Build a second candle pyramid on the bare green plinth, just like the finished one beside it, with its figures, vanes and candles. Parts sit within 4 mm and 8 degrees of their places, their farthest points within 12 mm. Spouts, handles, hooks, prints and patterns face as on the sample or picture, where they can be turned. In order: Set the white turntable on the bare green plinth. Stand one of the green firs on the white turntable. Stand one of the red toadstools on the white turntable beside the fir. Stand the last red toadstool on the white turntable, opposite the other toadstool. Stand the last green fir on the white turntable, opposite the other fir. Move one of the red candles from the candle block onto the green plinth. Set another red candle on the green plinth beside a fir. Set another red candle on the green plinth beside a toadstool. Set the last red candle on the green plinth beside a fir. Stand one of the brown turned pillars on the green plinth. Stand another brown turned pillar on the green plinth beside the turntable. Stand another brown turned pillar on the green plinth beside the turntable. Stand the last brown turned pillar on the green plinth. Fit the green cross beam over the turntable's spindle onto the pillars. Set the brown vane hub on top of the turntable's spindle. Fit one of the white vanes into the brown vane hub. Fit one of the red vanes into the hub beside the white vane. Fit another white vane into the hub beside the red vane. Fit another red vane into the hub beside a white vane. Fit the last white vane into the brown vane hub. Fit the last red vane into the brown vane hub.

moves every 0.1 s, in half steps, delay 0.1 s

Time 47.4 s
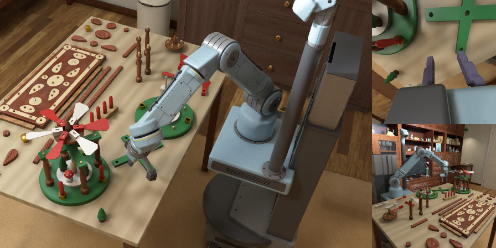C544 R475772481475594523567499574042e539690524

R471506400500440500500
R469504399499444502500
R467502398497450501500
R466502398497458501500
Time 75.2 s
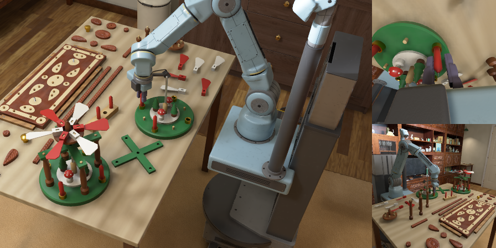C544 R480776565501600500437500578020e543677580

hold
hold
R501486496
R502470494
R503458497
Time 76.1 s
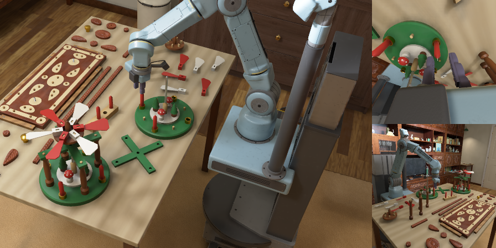C544 R477765564500600500437500578027e547674579

R400502493e419548512
R403514492
R419516493
R448518498
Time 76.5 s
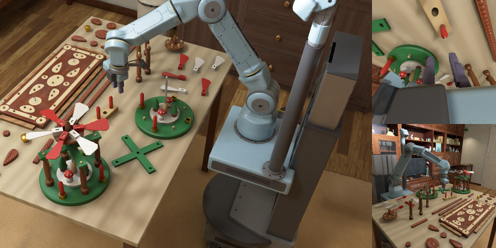C544 R457765562501600500437501578027e532683580

R471516498
R490510498
hold
hold
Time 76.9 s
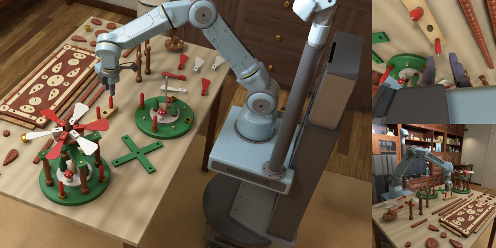C544 R452768562501600500437500578027e526689580

hold
R500518500
R500536500
R501546498
R500542500
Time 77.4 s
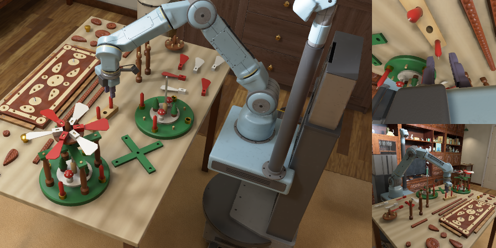C544 R452772562501600500437500578027e525690580

R497534501
R496524505
hold
R499502502
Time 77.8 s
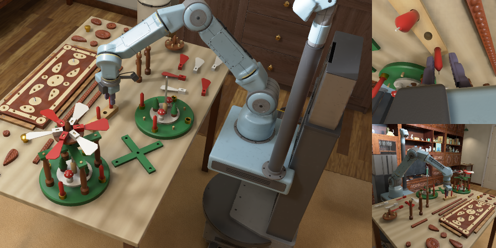C544 R452780563501600500437500578027e522692581

R500500500501500503473
hold
hold
hold
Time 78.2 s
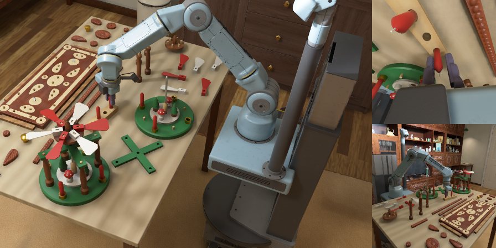C544 R451780563499600501437499578015e522692581

hold
hold
hold
hold
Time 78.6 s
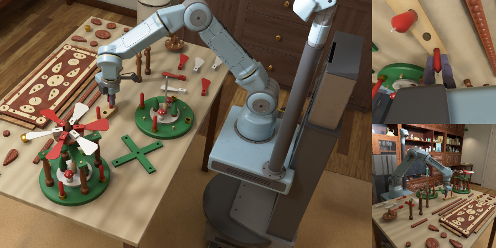C544 R451780563499600501437499578012e522692581

R500486500
R500472500
R506460502
R516456508
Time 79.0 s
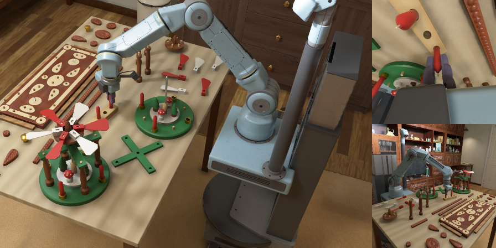C544 R452777563499600501437499578012e523691580

R542452520500506500500
R568456534501512498500
R592464545500518500500
R607474551498526499500
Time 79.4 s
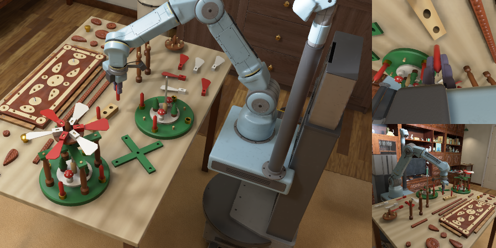C544 R460767567500600501441499580012e533683581

R616490545498530499500
R619504536501530498500
R620512521501528498500
R617516512500526500500
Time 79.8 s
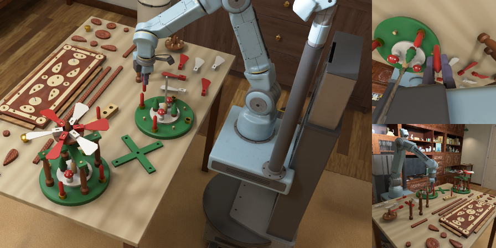C544 R485765576499600500459500591012e554671581

R600518505500520500500
R578520501500512500500
R547522500500506500500
R525518501
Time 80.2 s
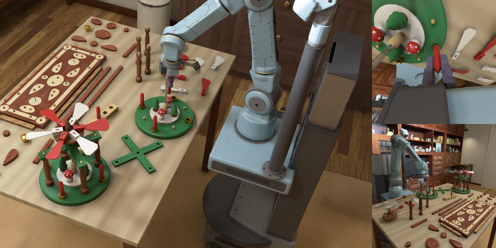C544 R507769578499600500473500596012e570666575

R508510501
hold
hold
hold
R500500500
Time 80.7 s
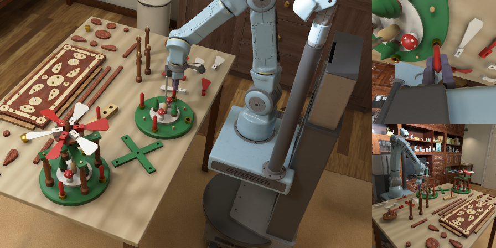C544 R510771578499600500474500597012e571666575

R500504500
R500508500501500498500
R499510502
R499510502
R500512500
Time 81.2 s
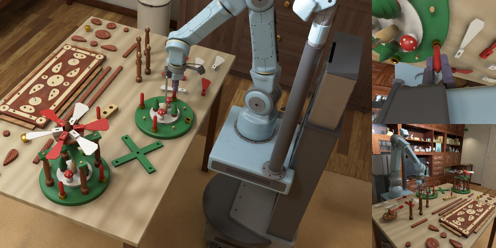C544 R510772578500600500474500597012e570666575

R501512498
R500512500
R500514500
R500514500498500499500
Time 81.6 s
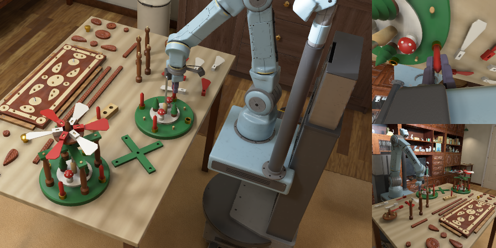C544 R510775578500600501474499596012e568666576

R500516500
R500518500
R500516500
hold
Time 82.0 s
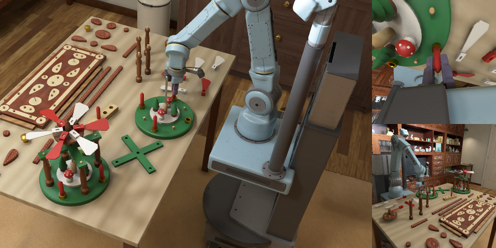C544 R510776578500600500474500596012e567667577

hold
R500508500
R501500498500500500510
R501500498500500500508
hold
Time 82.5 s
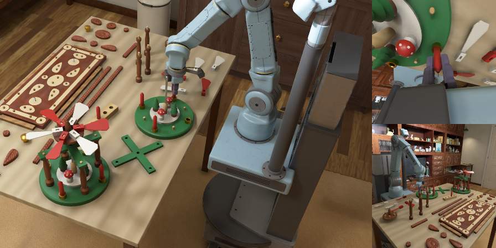C544 R510776578500600500474500596018e567667577

hold
R500498500
hold
hold
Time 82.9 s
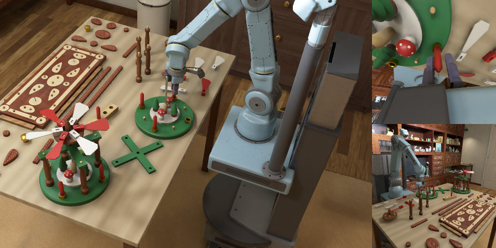C544 R510776578500600500474500596020e567667577

hold
R501486498
R501470496
R501454496
R500446500
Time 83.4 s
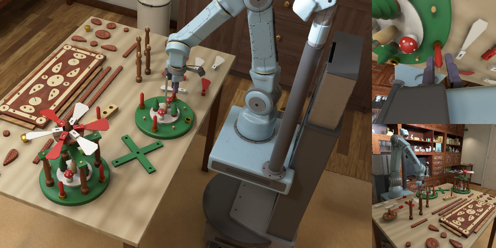C544 R510773577500600500474500596020e570666575

R499454502
R499468504
R499484504
hold
